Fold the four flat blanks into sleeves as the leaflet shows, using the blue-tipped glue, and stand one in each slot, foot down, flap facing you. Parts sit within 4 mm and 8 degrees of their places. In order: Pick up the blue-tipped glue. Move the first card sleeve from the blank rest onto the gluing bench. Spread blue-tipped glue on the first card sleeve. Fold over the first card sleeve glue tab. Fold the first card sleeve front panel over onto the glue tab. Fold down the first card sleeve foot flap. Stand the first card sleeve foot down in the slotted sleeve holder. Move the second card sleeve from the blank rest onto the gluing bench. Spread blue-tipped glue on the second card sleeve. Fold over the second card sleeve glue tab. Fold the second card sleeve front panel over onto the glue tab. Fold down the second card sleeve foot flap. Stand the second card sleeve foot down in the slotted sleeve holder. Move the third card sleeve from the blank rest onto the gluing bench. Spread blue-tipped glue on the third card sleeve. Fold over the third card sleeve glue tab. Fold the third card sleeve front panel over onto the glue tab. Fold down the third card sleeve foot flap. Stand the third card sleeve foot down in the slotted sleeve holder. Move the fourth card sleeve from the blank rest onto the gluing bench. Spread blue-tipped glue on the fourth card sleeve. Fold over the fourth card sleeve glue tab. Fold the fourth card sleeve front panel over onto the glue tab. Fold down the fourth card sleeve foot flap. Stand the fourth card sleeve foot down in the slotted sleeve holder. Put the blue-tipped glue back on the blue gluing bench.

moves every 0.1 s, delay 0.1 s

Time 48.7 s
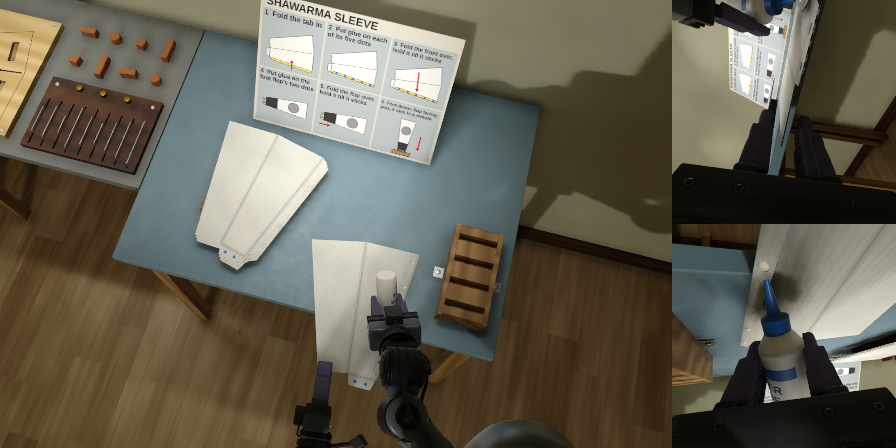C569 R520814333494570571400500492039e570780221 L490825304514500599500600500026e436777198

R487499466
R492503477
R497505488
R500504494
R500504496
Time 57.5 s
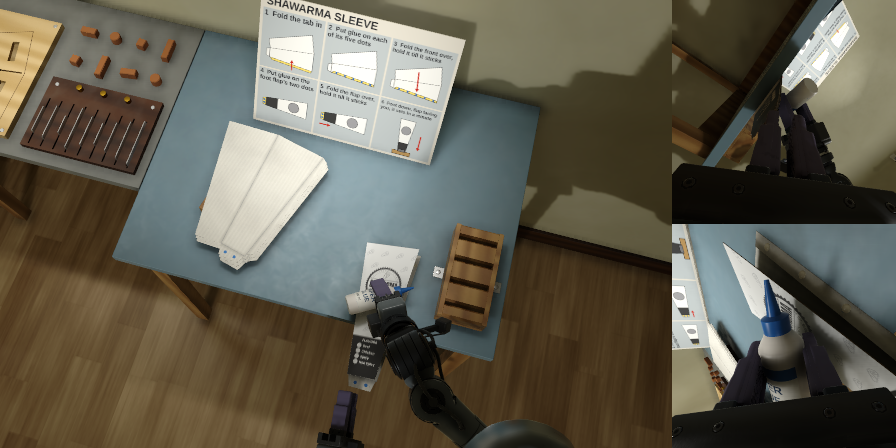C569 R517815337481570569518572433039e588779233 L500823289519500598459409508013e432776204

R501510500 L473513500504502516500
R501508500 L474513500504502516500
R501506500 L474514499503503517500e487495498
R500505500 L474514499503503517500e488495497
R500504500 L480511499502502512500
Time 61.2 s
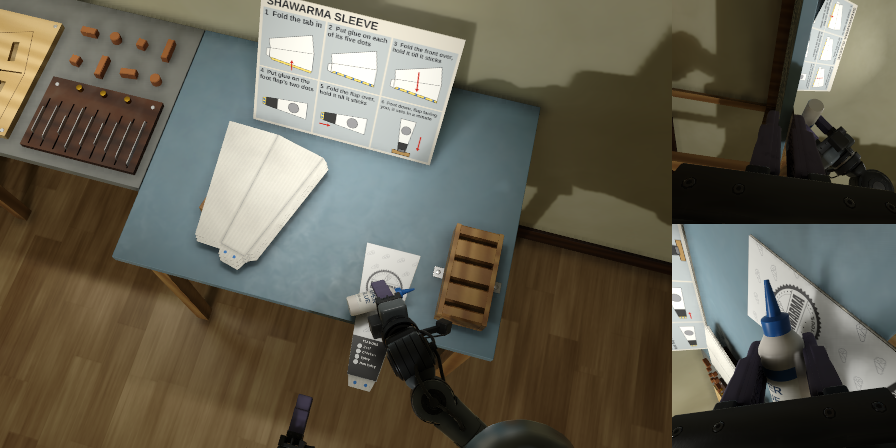C569 R518816337481570569518572433039e588779233 L480833288526500596500400500013e422772205

R487487473492518520500
R483494468490521525500
R481497466489522527500
R481497466489522527500
R481497467489522526500
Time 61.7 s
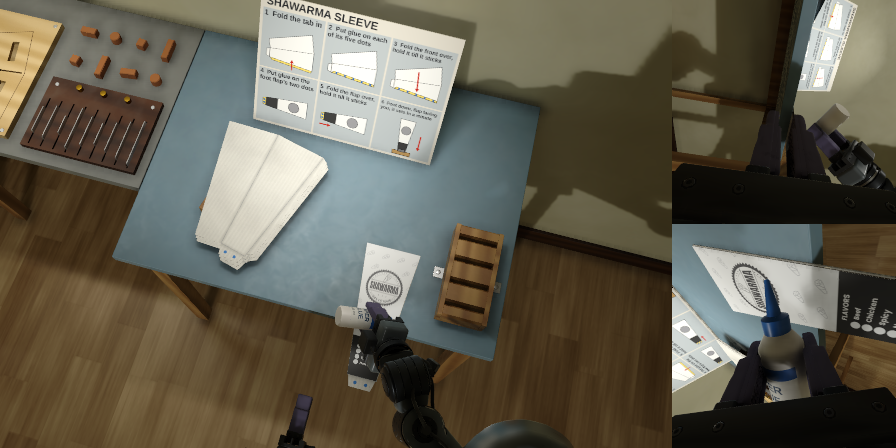C569 R509810321474572564461553425039e573781212 L480833288526500596500400500013e422772205

R481496467489522526500
R481496467489523527500e478490459
R481499466489522526500e493491466
R483507467492515519500e506495475
R488514471496508511500
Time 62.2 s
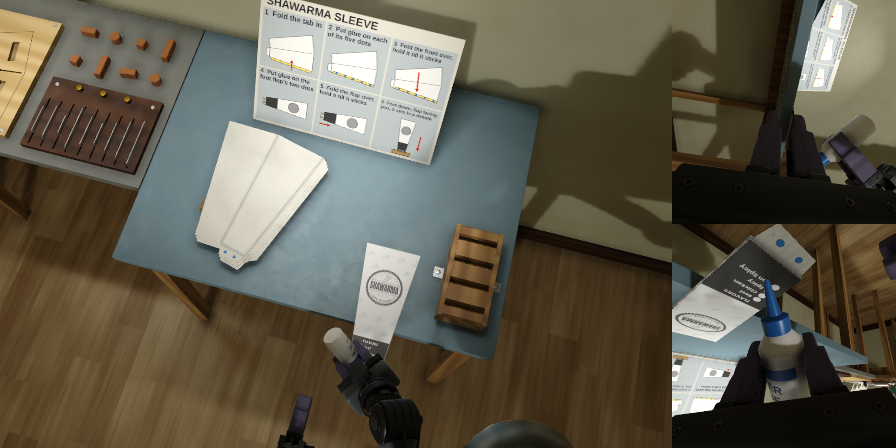C569 R499809302465570562417507445039e566776192 L480833288526500596500400500013e422772205

R494511482498503505500
hold
R499500501500500500500
hold
hold
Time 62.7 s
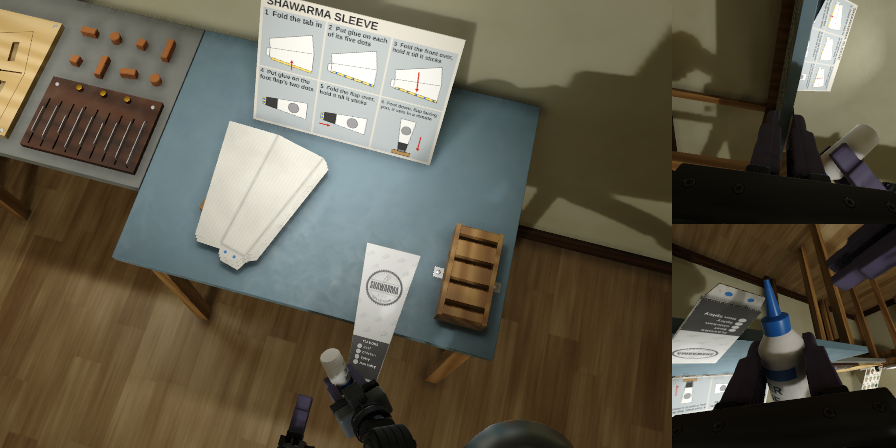C569 R496813296463570562414500449039e566775188 L480833288526500596500400500013e422772205

R500500511
R499501523
R499502529e500507526
R499504526e507508528
R502506514e507504515
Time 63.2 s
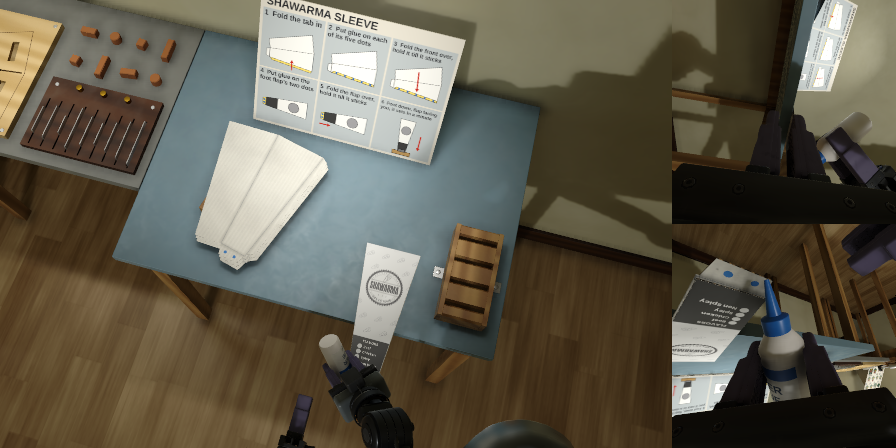C569 R496814304463570562414500449039e565777196 L480833288526500596500400500013e422772205

R503506501e505501501
hold
R500501497
R500500500
R500500501
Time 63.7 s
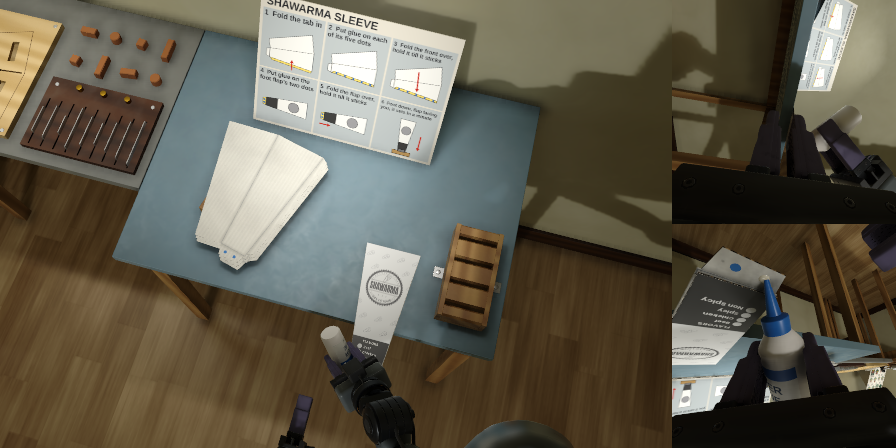C569 R497816307463570562414500449039e567778199 L480833288526500596500400500013e422772205

R499497502
R499494504
R505494503
R512496500
R513499496
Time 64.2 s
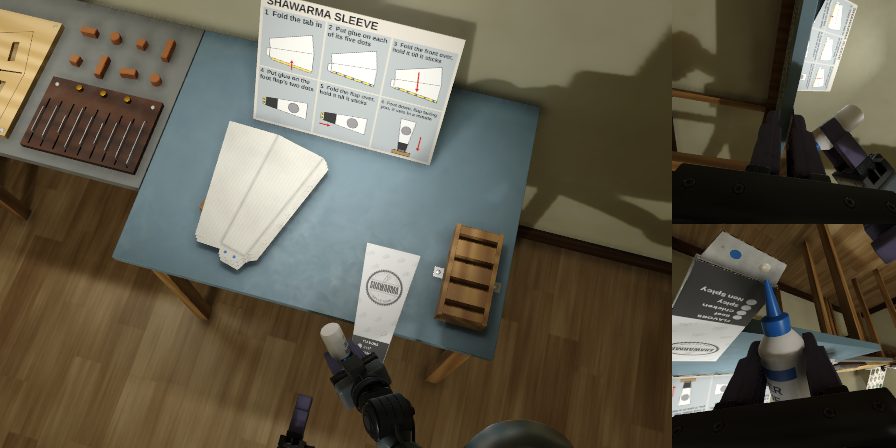C569 R497814308463570562414500449039e567778200 L480833288526500596500400500013e422772205

R510503495
R505504496
R503505496
R502504497
hold
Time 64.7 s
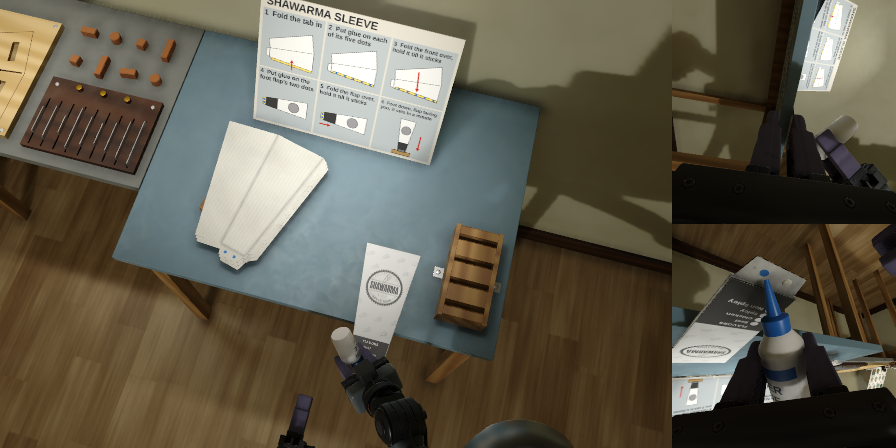C569 R502816306463570562414500449039e571778196 L480833288526500596500400500013e422772205

hold
hold
R498497502
R496494502
R493494492
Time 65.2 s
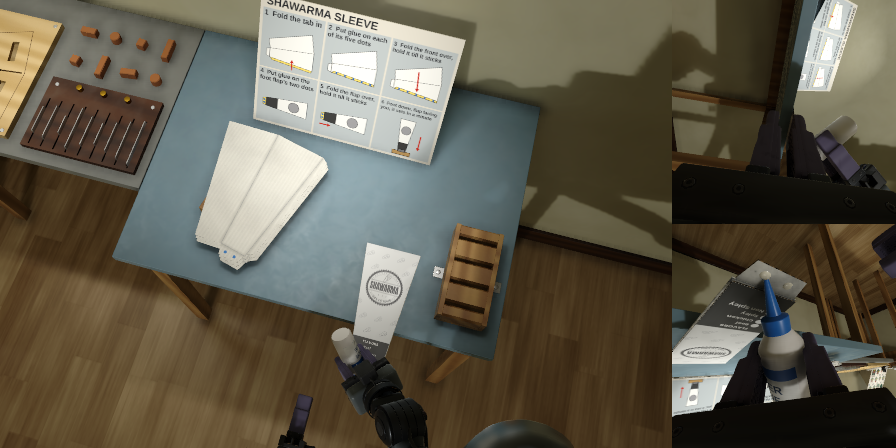C569 R502815306463570562414500449039e570778197 L480833288526500596500400500013e422772205

R490496480
R489498474
R490498475
R494498485
R498499496
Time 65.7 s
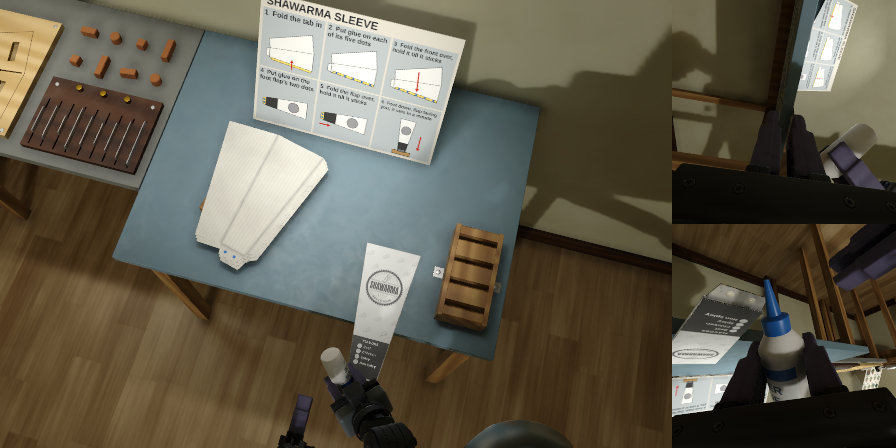C569 R496813295463570562414500449039e570777191 L480833288526500596500400500013e422772205

hold
hold
R504490511502497497500 L500500500500500500507
R508482523504494493500
R513487531507487484500
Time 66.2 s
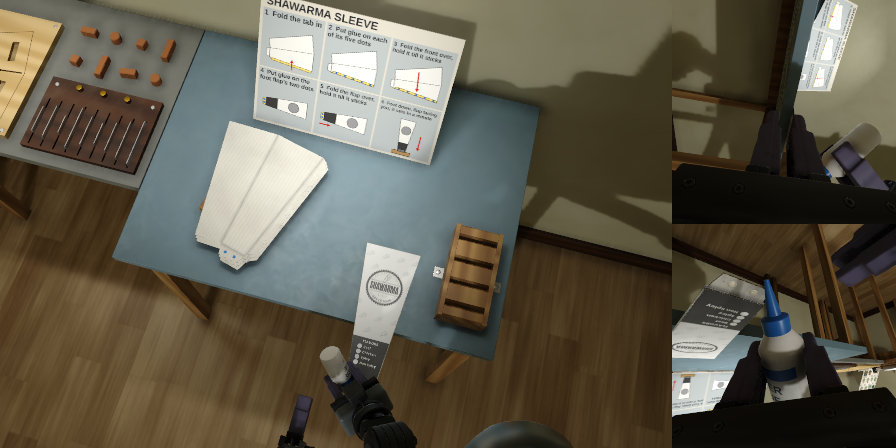C569 R498810300464570562417506445039e571778196 L480833288526500596500400500013e422772205

R516497533510479475500 L503500501
R517504531512477471500 L516500500
R517506529512477472500 L530500499
R517506529511477472500 L536500498
R516505530511477472500 L536500499
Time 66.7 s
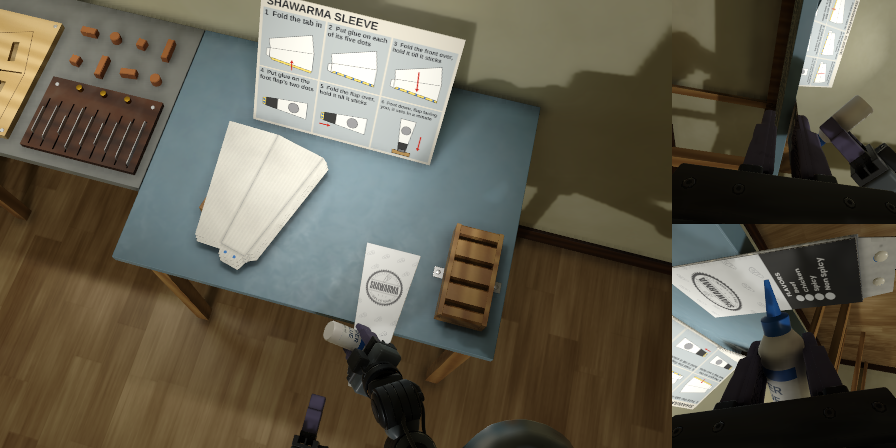C569 R507811317475572564461553425039e584781221 L491833288526500596500400500020e428775205

R515504530512477473500 L535499500
R515505528511478474500 L534499502
R512509521508483479500 L528499510
R508513514506488486500 L518498517
R502514507503494494500 L507498513
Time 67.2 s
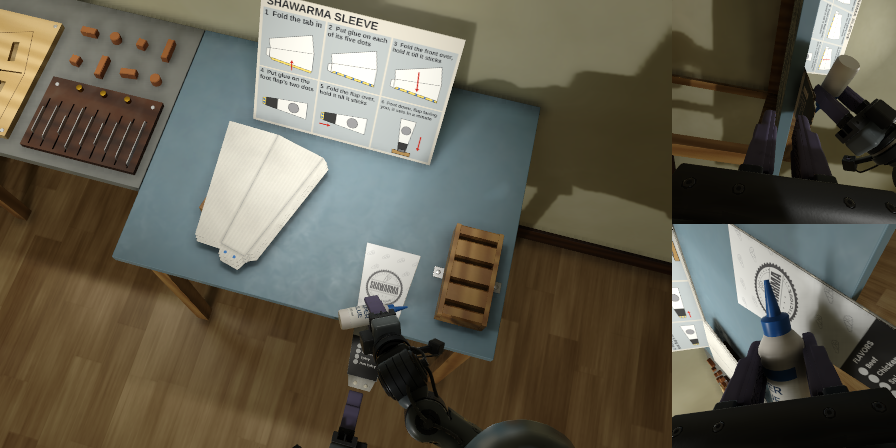C569 R514815329482570569513571431039e593777237 L506832291526500596500400500020e439778206

R499514501
R499511498500500500500 L499497499
R500507499 L500493499
R501504500 L500491500
R501504500 L500492500
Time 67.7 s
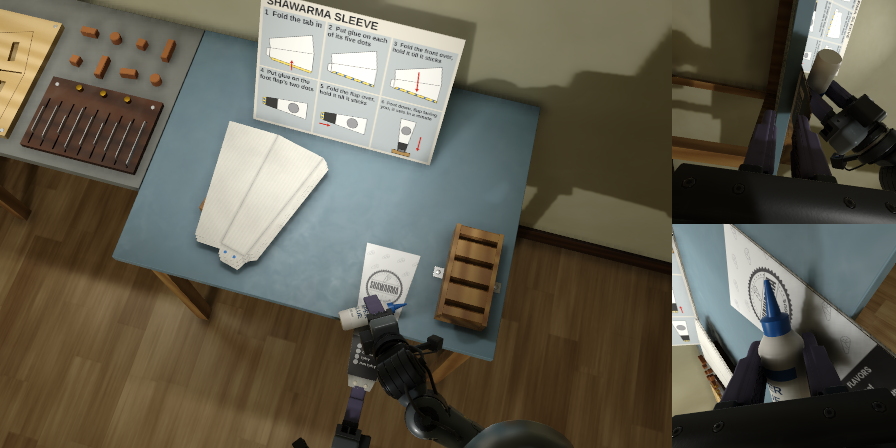C569 R514820331482569570518572433039e594777237 L507830293526500596500400500020e438778208

L500492502
L501492504501500500500
L502492506e498500507
L502494508
L503496510
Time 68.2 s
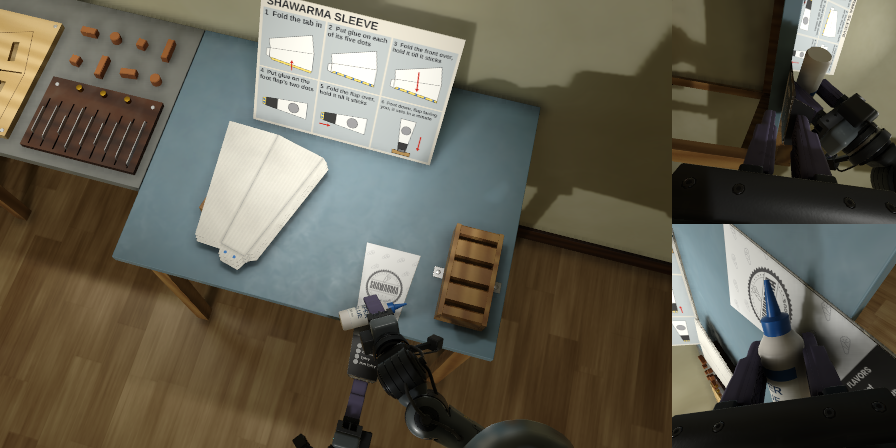C569 R514820331482569570518572433039e594777237 L508826296526500596500400500020e436778211

L503498511
L503499511
L503499510
L502500506
hold
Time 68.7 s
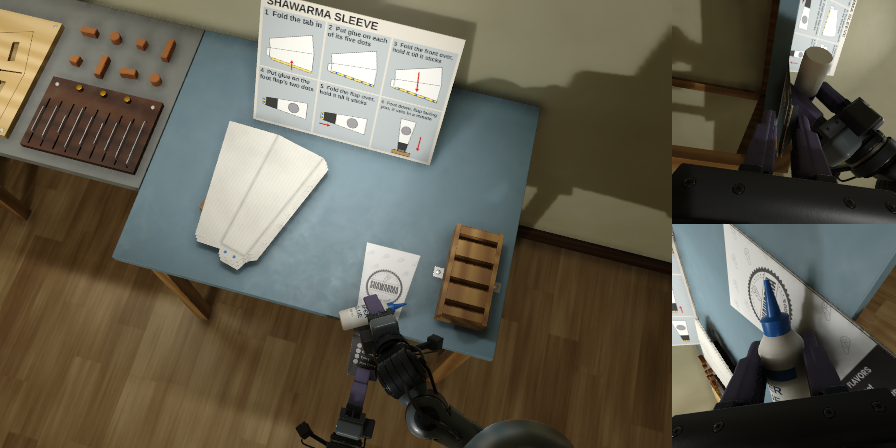C569 R514820331482569570518572433039e594777237 L509825301526499596500400499020e438778213

hold
L500500500
L500500500500500500480
hold
hold
hold
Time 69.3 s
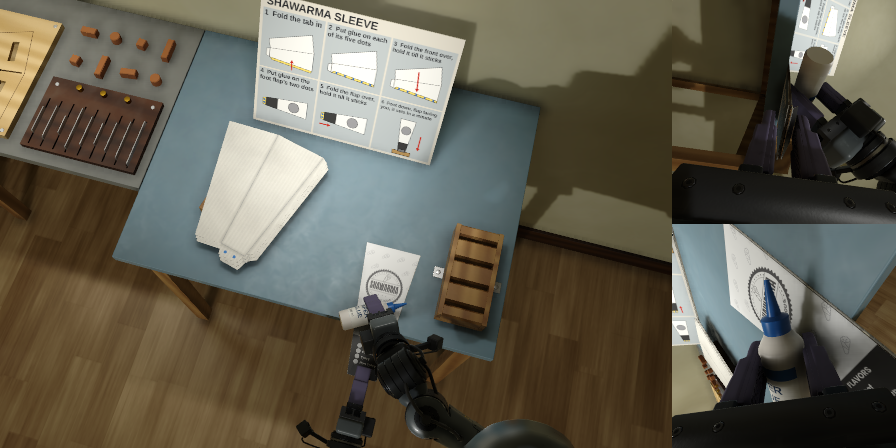C569 R514820331482569570518572433039e594777237 L509825301526499596500400499018e438778213

hold
hold
R501503499
R501494499
R502485499
R506479497500501500500
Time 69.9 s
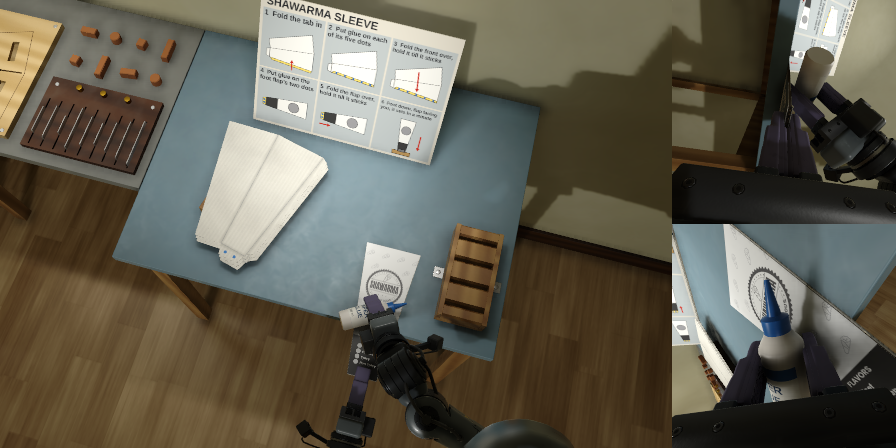C569 R514818330482569570518572433039e595777238 L509825301526499596500400499004e438778213

R513480494501503501500
R526482488502506502500e522497492
R538484481503507501500e530495489
R543486478503508501500
R544487478503508501500
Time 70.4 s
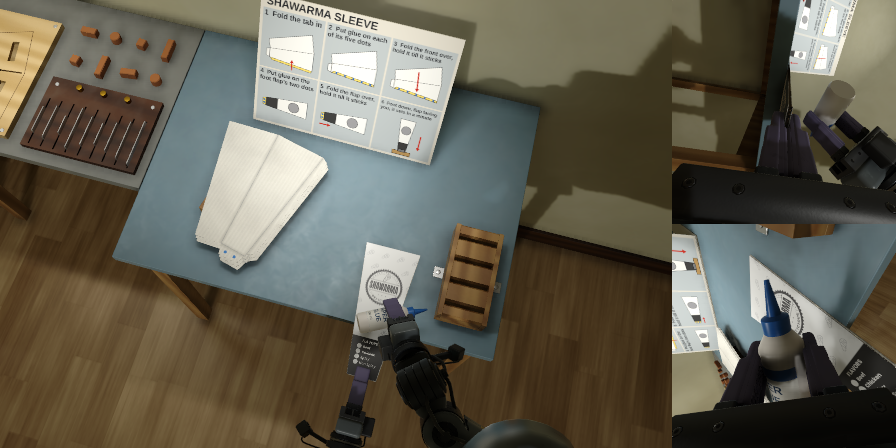C569 R527808324487567573511574434039e608774234 L509825301526499596500400499004e438778213

R543488478503508501500
R544489478502508501500
R545491479502508501500
R546492480502508500500
R546493481502508499500
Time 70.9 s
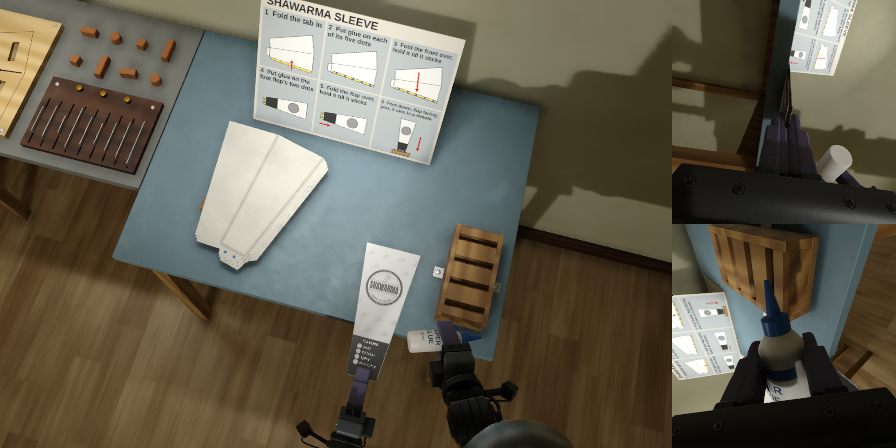C569 R549802313495564577500577436039e622769227 L509825301526499596500400499004e438778213

R547493482502508498500
R549494484502507498500
R550495487502507497500
R550496490502506496500
R550496494501506495500e531469496
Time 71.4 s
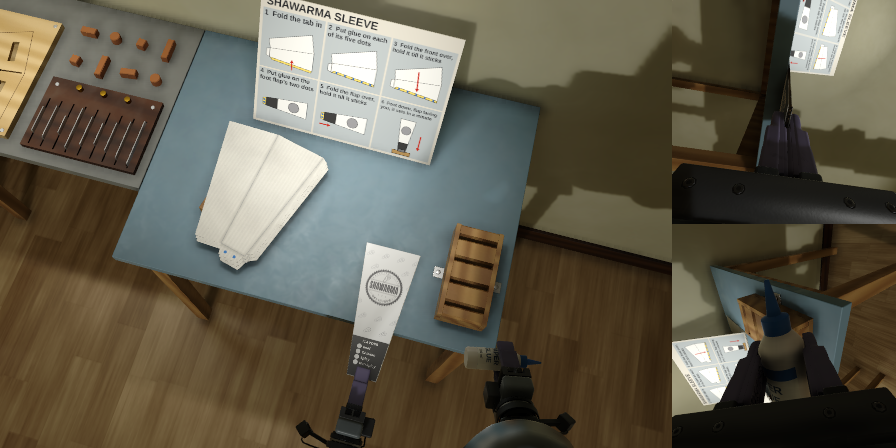C569 R578798303509561579494579440039e642755216 L509825301526499596500400499004e438778213

R551496498501505493500e529466500
R551496503500504491500
R550495508500503490500
R549494512500501489500
R547493517499499487500
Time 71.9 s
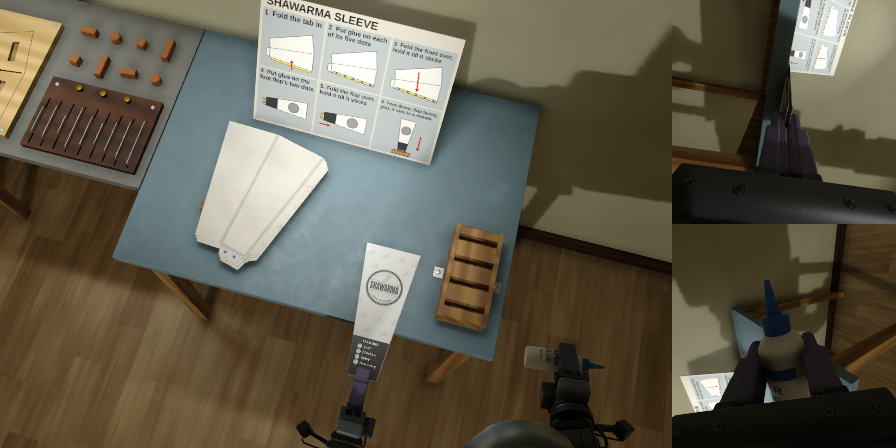C569 R606796304524557578503580441039e657735217 L509825301526499596500400499004e438778213

R542493520499498488500
R526495513499499493500
hold
hold
hold
